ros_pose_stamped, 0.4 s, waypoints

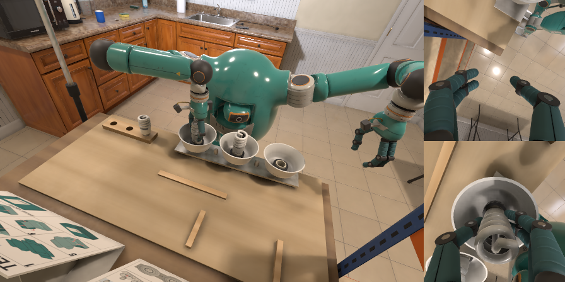R 316 -101 986, -1 0 -100, -83 -56 1, 33, tips 0 -25 145, 12 24 147, -12 25 146. L 315 435 1064, -1 0 -100, -94 -34 1, 55, tips 0 36 146, 12 -36 147, -12 -36 146. Base. Camera 878 64 1462, -74 -14 -65, -26 96 9
right_pose: {position: {x: 0.3162, y: -0.1009, z: 0.9861}, orientation: {x: 0.884, y: -0.468, z: -0.002, w: 0.002}}
right_gripper: {position: 0.0331}
right_thumb: {thumb_x: 0.0000, thumb_y: -0.0255, thumb_z: 0.1449}
right_index: {index_x: 0.0115, index_y: 0.0243, index_z: 0.1465}
right_middle: {middle_x: -0.0115, middle_y: 0.0250, middle_z: 0.1462}
left_pose: {position: {x: 0.3151, y: 0.4349, z: 1.0645}, orientation: {x: 0.820, y: -0.573, z: -0.006, w: 0.003}}
left_gripper: {position: 0.0549}
left_thumb: {thumb_x: 0.0000, thumb_y: 0.0365, thumb_z: 0.1457}
left_index: {index_x: 0.0115, index_y: -0.0356, index_z: 0.1467}
left_middle: {middle_x: -0.0115, middle_y: -0.0356, middle_z: 0.1464}
base: {forward: 0.0000, left: 0.0000, turn_left: 0.000}

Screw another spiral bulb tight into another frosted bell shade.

right_pose: {position: {x: 0.3162, y: -0.1016, z: 0.9848}, orientation: {x: 0.564, y: -0.826, z: -0.001, w: 0.000}}
right_gripper: {position: 0.0185}
right_thumb: {thumb_x: 0.0000, thumb_y: -0.0110, thumb_z: 0.1404}
right_index: {index_x: 0.0115, index_y: 0.0128, index_z: 0.1435}
right_middle: {middle_x: -0.0115, middle_y: 0.0146, middle_z: 0.1432}
left_pose: {position: {x: 0.3150, y: 0.4350, z: 1.0648}, orientation: {x: 0.820, y: -0.573, z: -0.006, w: 0.003}}
left_gripper: {position: 0.0555}
left_thumb: {thumb_x: 0.0000, thumb_y: 0.0367, thumb_z: 0.1457}
left_index: {index_x: 0.0115, index_y: -0.0352, index_z: 0.1467}
left_middle: {middle_x: -0.0115, middle_y: -0.0352, middle_z: 0.1464}
base: {forward: -0.0001, left: 0.0000, turn_left: 0.000}
